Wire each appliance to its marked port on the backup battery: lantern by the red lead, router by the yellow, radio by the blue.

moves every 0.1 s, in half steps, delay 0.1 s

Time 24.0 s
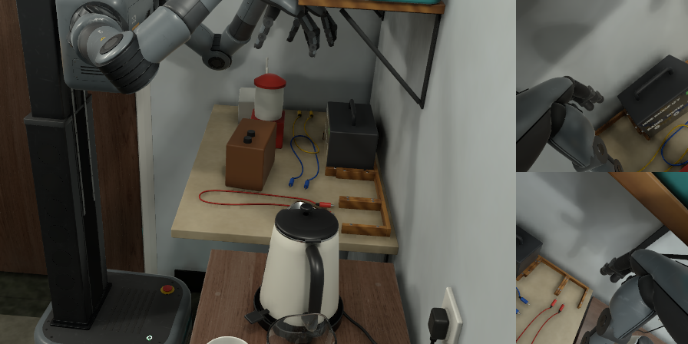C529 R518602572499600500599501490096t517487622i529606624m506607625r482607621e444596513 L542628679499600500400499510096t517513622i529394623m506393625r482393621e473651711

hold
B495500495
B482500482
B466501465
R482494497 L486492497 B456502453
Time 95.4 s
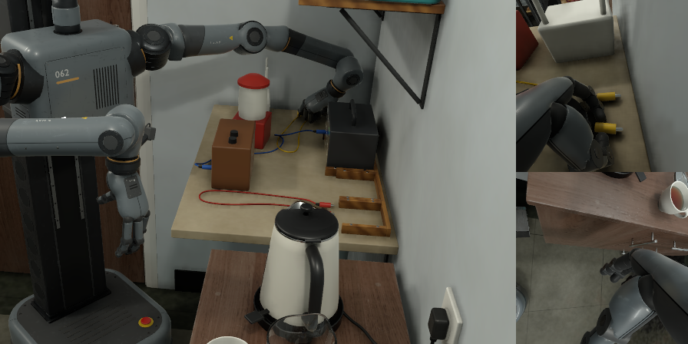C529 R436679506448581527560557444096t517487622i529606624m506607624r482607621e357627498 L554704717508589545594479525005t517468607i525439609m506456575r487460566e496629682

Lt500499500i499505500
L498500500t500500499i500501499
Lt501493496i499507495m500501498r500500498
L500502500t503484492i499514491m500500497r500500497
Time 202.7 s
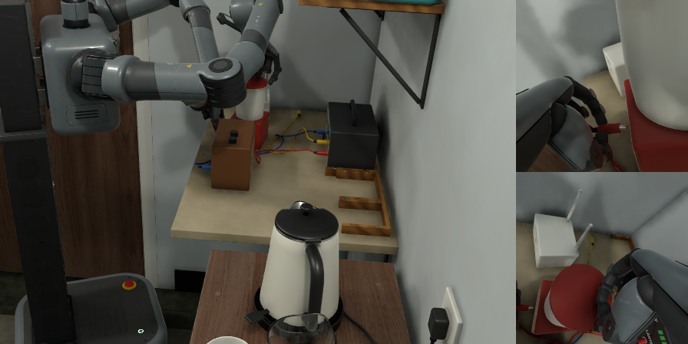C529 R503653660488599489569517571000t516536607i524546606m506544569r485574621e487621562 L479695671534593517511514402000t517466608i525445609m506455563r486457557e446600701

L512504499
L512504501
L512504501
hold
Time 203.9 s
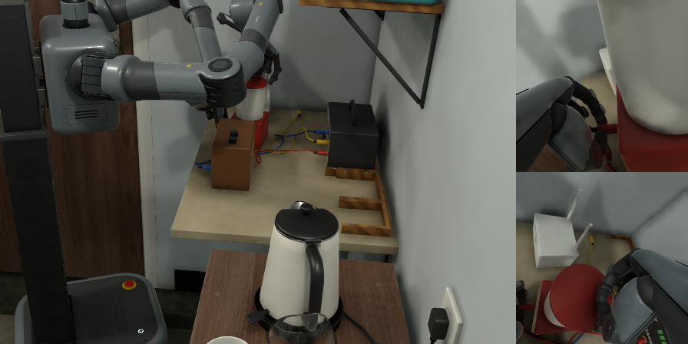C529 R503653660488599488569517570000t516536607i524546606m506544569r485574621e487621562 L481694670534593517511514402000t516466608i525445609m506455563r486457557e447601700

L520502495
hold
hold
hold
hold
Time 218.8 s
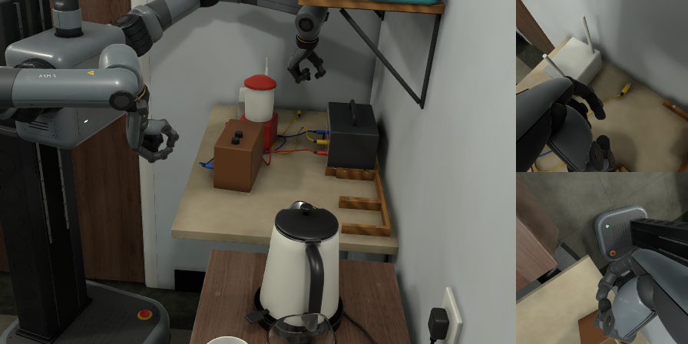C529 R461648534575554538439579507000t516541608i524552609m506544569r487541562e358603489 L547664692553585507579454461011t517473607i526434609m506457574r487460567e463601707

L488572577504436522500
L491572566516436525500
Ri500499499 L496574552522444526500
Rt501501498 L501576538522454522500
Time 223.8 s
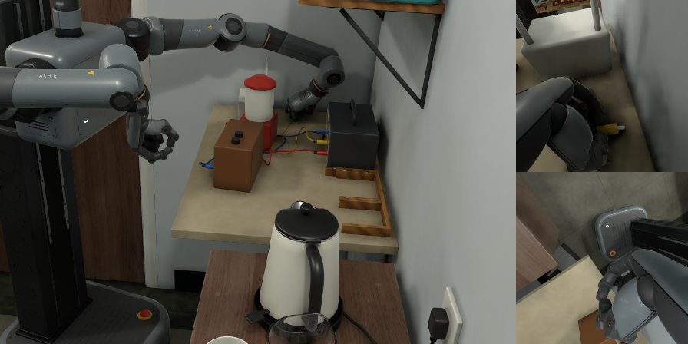C529 R461648534575554538439579507000t516541607i524552608m506544569r487541562e358603489 L542704717513589544596478516000t516467608i525445609m506456572r487460564e482629690

Lt504482491i499517488m500500497r500500497
L500502500t504484492i499515490m500500497
Lt504488495i499511493m500500497r500500497
Lt504490496i499510494m500500497
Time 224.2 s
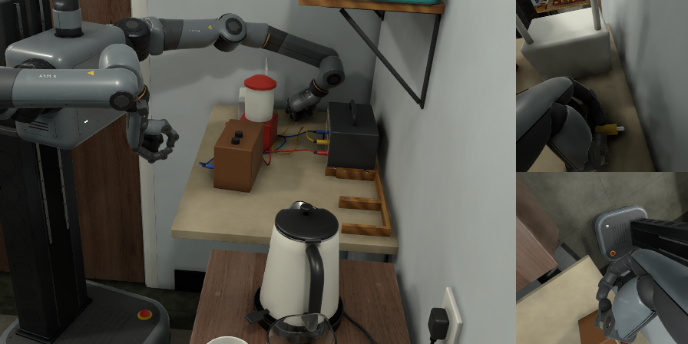C529 R461648534575554538439579507000t516541607i524552608m506544569r487541562e358603489 L542704717513589544596478516000t515466608i525446610m506456568r487460561e482629690

L500502502t504488494i499512492m500500497r500500497
Lt504485493i499514491m500500497r500499497
Lt505484492i499515490
Lt505482491i499517488m500499498
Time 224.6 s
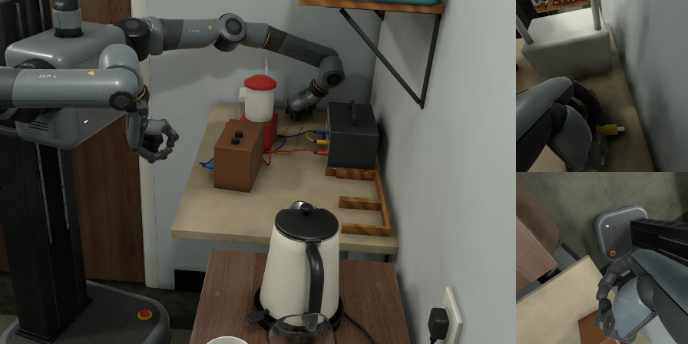C529 R461648534575554538439579507000t516541607i524552608m506544569r487541562e358603489 L542704717513589544596478516000t515466608i525446610m506456565r487459558e482629690

Lt505480489i498518486r500499499
Lr500498499
hold
hold
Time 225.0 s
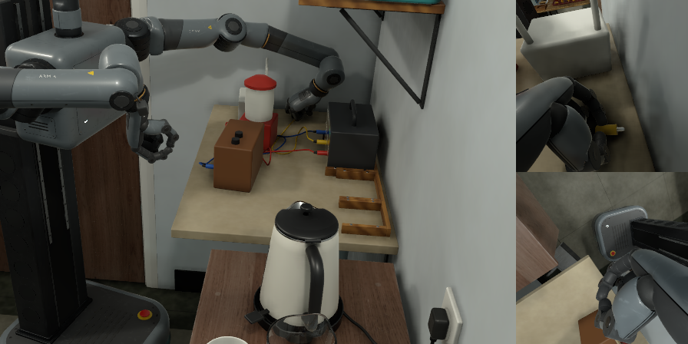C529 R461648534575554538439579507000t516541607i524552608m506544569r487541562e358603489 L542704717513589544596478516000t514466607i525446610m506455564r486457556e482629690

hold
hold
hold
hold
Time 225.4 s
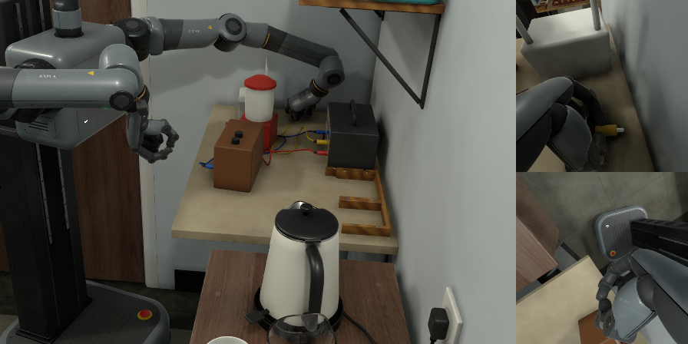C529 R461648534575554538439579507000t516541607i524552608m506544569r487541562e358603489 L542704717513589544596478516000t514466607i525446609m506455564r486457556e482629690

hold
hold
hold
L500472494
L503442488502500500500
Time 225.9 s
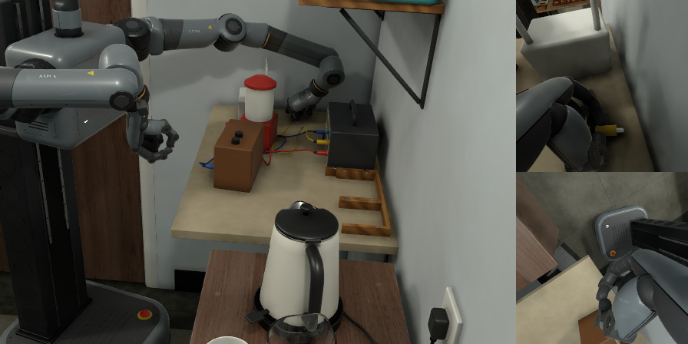C529 R461648534575554538439579507000t516541607i524552608m506544569r487541562e358603489 L542704717513589544596478516000t514466607i525446609m506455564r486457556e482629690

L512420479508504499500t507485493i499515490m500499499
L524408472516508499500t506490495i499511493r500500499
L539410465524512498500t506491496i499510494
L551418460532516494500t505489495i499512492
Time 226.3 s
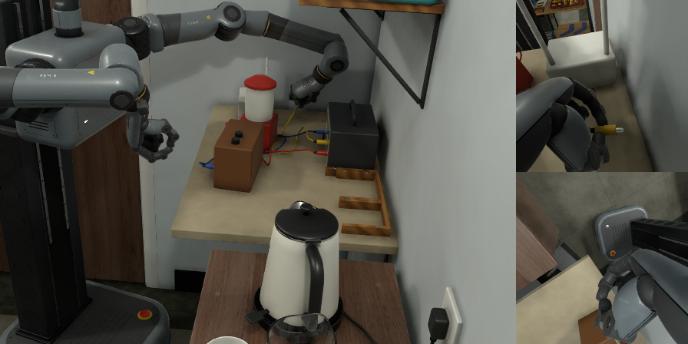C529 R461648534575554538439579507000t516541607i524552608m506544569r487541562e358603489 L545688713515586549597477512000t514465607i525446610m506455563r486457556e481620689

L559426456537522493500t505487494i499513491r500500501
L561430454541528493500t505485492i499515489
L558434450543536493500t505483491i499517488
L552436446540542495500t506481490i499518487
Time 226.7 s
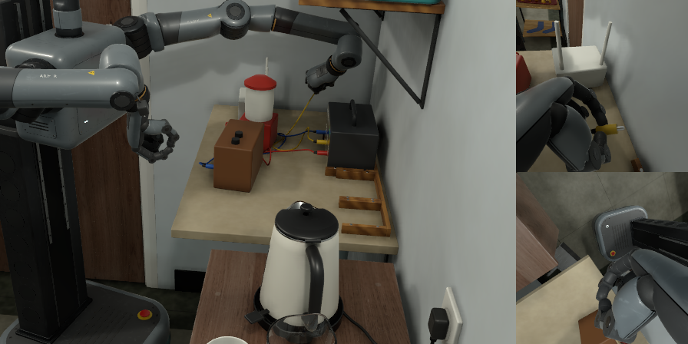C529 R461648534575554538439579507000t516541607i524552608m506544569r487541562e358603489 L558670705528569566595472489000t515466608i525445610m506454563r486457556e486615675

L530440446530550496500t506480489i499519486
L504446448520554499500t506482490i499517487
L473452456506554504500i499518487e453416563
L449462460491552511500t506481489i499519486e439434592
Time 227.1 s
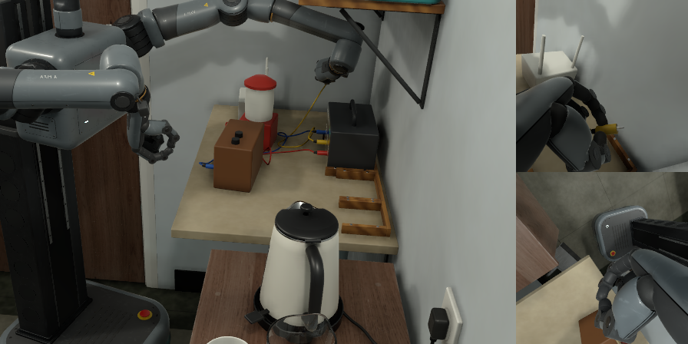C529 R461648534575554538439579507000t516541607i524552608m506544569r487541562e358603489 L566657693555552565583477449000t515466608i525446610m506454563r486457556e484602672

L429466463481552517500e424452611
L414468464476554520500
L408472465474552522500
L410478467474548520500
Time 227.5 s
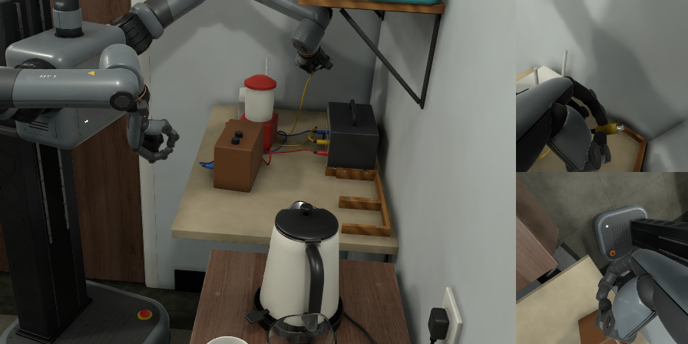C529 R461648534575554539439579507000t516541607i524552608m506544569r487541562e358603489 L552648683570564532558476422000t515466608i525446610m506454563r486457556e467590695

L426486475479540518500
L445490482485530515500
L471496492491516509500
L492500497
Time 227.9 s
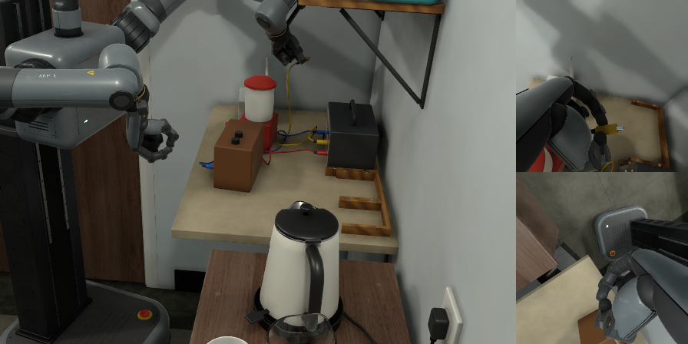C529 R461648534575554539439579507000t516541607i524552608m506544569r487541562e358603489 L536645676566575500535469412000t515466608i525446610m506454563r486457556e451595713

Lt506482490i499517487
Lt505487494i499513491r500500499
Lt504491496i499510494
hold
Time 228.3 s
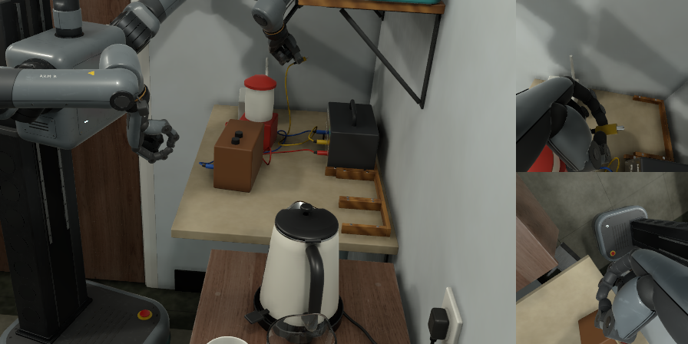C529 R461648534575554538439579507000t516541607i524552608m506544569r487541562e358603489 L535645676565576498534468412000t515466608i525446610m506454563r486457556e450596713

hold
L500500498500500502500i499510493r500500501
B500500502
R502500502 L500500498 B500500503
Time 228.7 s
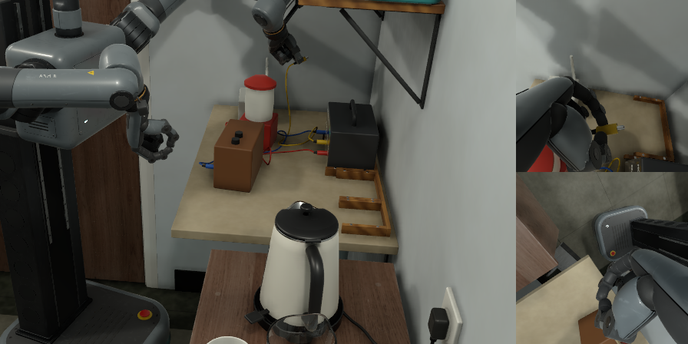C529 R461648534575554538439579507000t516541607i524552608m506544569r487541562e358603489 L535645676565576498534468412000t516466608i525445610m506454563r486457556e450596713

R504500504 L500500498 B500500504
R504500504500498500500 L502500496 B500500505
L502500494500502500500 B500500507
R502500502 L505500492 B500500508
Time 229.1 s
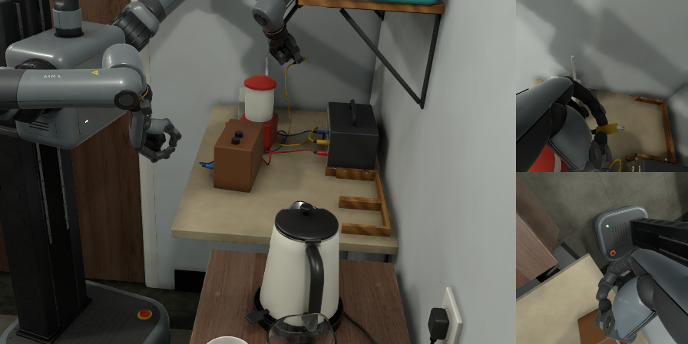C529 R462648535574554539439579506000t516541607i524552608m506544569r487541562e361604488 L534645676564576498535468412000t516466608i525445610m506454563r486457556e450595713

R502498504 L505500488500502500500 B500500508
L505500484500504500500 B500500509
R502500502500498500500 L507498482 B500500510
L507498480500504500500 B500500511
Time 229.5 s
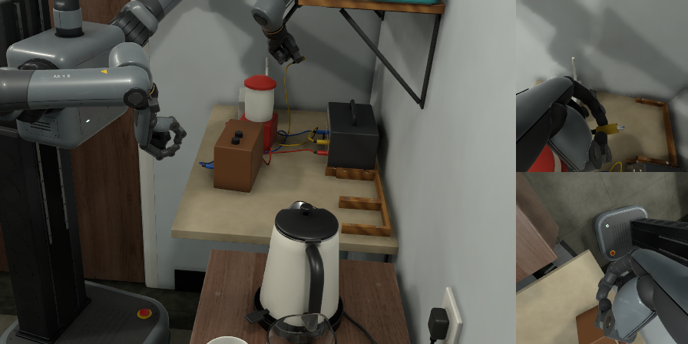C529 R464648538573554541439579504000t516541607i524552608m506544569r487541562e365605488 L534645678564577499535468412000t516466608i525445610m506454563r486457556e449594714

R502500502 L508500478500504500500 B500500511
R502500502 L510500477500504500500 B500500512
R502500502 L510500477500504500500 B500500513
R504500502500498500500 L510500475500506500500 B500500515
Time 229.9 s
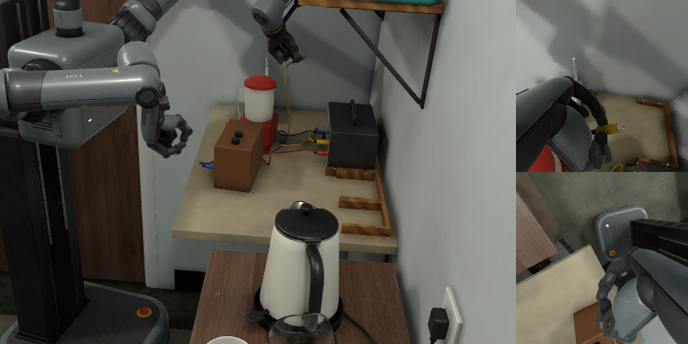C529 R467648542571554545438579502000t516541607i524552608m506544569r487541562e370605487 L533645678564577499536469412000t516466608i525445610m506454563r486457556e448592713

L510500473500506500500 B500500516
R502500502 L512500471500506500500 B500500516
R502500504 L514498467500506498500 B500500516
L515498465500506500500e518484477 B500500517
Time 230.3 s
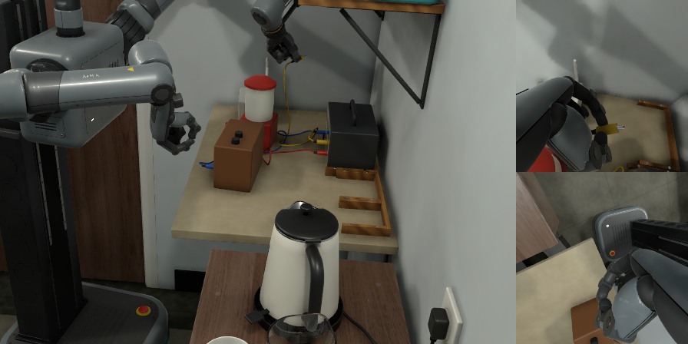C529 R471648546568554549438579498000t516541607i524552608m506544569r487541562e377606486 L533645680564577500537469412000t516466608i525445610m506454563r486457556e447590713

L515500465498506500500e516484477 B500500518
R502498502 L515500465498508500500 B500500519
R502498504500498500500 L515500463500508500500 B500500520
L515500461500508500500 B500500521
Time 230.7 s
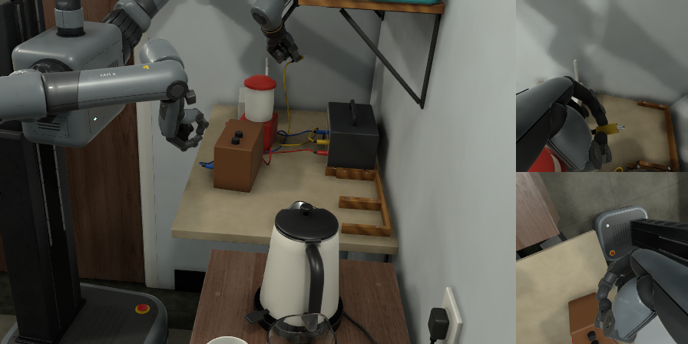C529 R475648552566554552439579495000t516541607i524552608m506544569r487541562e385607486 L533645680565576499537468413000t516466608i525445610m506454563r486457556e446587712

R502500502 L517500459500508500500 B500500521
L517498457500508500500 B500500521
L519498453500508500500 B500500521
L519500453500510500500 B500500522
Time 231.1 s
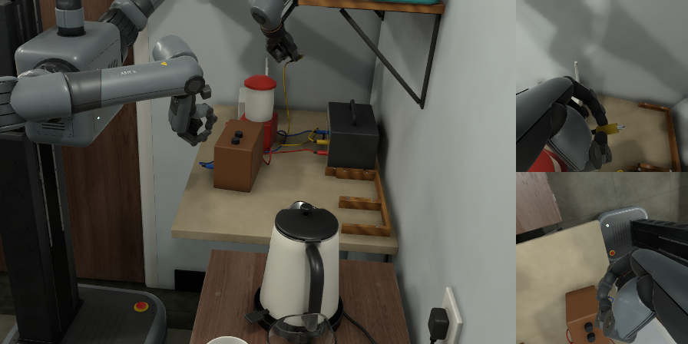C529 R479648559562554557439579490000t516541607i524552608m506544569r487541562e394608487 L532645681564576500538468413000t516466608i525445610m506454563r486457556e444586711

R500500502 L519500455500510500500 B500500523
L519500455500508498500 B500500524
R500500504 L519500453500508498500 B500500524
R500500502500498500500 L520500451500510500500 B500500523
